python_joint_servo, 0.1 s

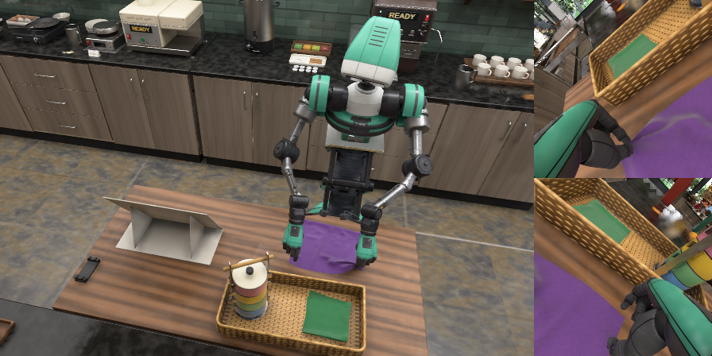R joints 48 22 -35 67 26 -64 23, 655 -203 846, -3 1 -100, 100 -1 -3, 29, tips 15 16 124, 15 77 126, 6 44 74, -10 40 66, -22 39 59. L joints 63 11 -63 56 28 -61 47, 661 47 847, -1 0 -100, -100 0 1, 0, tips 14 -39 125, 16 -53 126, 6 -45 63, -10 -43 56, -22 -42 51. Torso joints 292. Base. Camera 1593 -157 2103, -73 -13 -67, -19 98 1
right.servo_j([0.842, 0.381, -0.611, 1.165, 0.448, -1.112, 0.401])
right.gripper.move(0.029)
right.move_thumb(0.015, 0.016, 0.124)
right.move_index(0.015, 0.077, 0.126)
right.move_middle(0.006, 0.044, 0.074)
right.move_ring(-0.010, 0.040, 0.066)
right.move_little(-0.022, 0.039, 0.059)
left.servo_j([1.100, 0.186, -1.106, 0.985, 0.494, -1.058, 0.813])
left.gripper.move(0.000)
left.move_thumb(0.014, -0.039, 0.125)
left.move_index(0.016, -0.053, 0.126)
left.move_middle(0.006, -0.045, 0.063)
left.move_ring(-0.010, -0.043, 0.056)
left.move_little(-0.022, -0.042, 0.051)
torso.move(0.292)
base.move(0.000, 0.000, 0.000)

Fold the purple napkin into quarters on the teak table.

right.servo_j([0.838, 0.381, -0.611, 1.160, 0.447, -1.104, 0.400])
right.gripper.move(0.028)
right.move_thumb(0.015, 0.017, 0.124)
right.move_little(-0.021, 0.039, 0.059)
left.move_thumb(0.018, -0.062, 0.116)
left.move_index(0.021, -0.030, 0.116)
left.move_little(-0.021, -0.041, 0.052)
